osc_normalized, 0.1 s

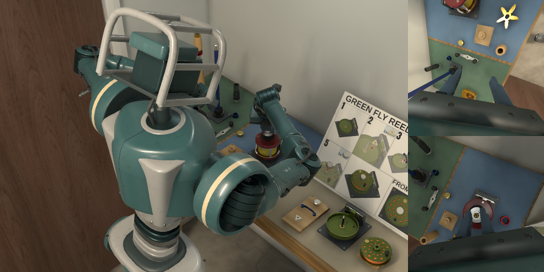R 539 155 116, 33 27 -91, 62 -78 -1, 19. L 402 325 147, 38 10 -92, -92 0 -38, 64. Base. Camera -523 -843 1336, 47 60 -65, 76 -65 -4

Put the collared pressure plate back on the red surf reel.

[-0.002, -0.001, -0.033, 0.000, 0.000, 0.000, 1.00, 0.000, 0.000, 0.000, 0.000, 0.000, 0.000, -0.16, 0.000, 0.000, 0.000]
